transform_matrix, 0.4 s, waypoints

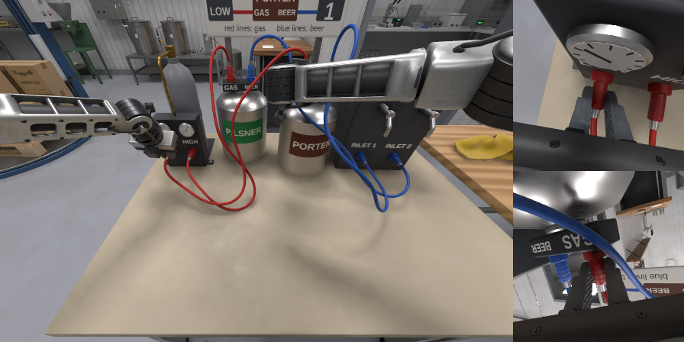R 670 -124 297, 90 -39 -20, 40 92 0, 16. L 612 296 82, 49 9 -87, 0 -100 -10, 16. Base. Head 1 42. Camera 125 1 449, 75 1 -67, 1 -100 0
right matrix: -0.185 0.400 0.898 0.670 0.086 0.916 -0.391 -0.124 -0.979 0.005 -0.203 0.297; gripper: 0.016
left matrix: 0.870 0.004 0.492 0.612 -0.045 -0.995 0.089 0.296 0.490 -0.099 -0.866 0.082; gripper: 0.016
base: 0.000 0.000 0.000
head: 0.011 0.729

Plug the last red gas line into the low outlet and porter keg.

right matrix: -0.184 0.400 0.898 0.667 0.086 0.916 -0.391 -0.124 -0.979 0.005 -0.203 0.299; gripper: 0.032
left matrix: 0.871 0.002 0.491 0.609 -0.047 -0.995 0.087 0.296 0.489 -0.099 -0.867 0.084; gripper: 0.032
head: 0.009 0.728
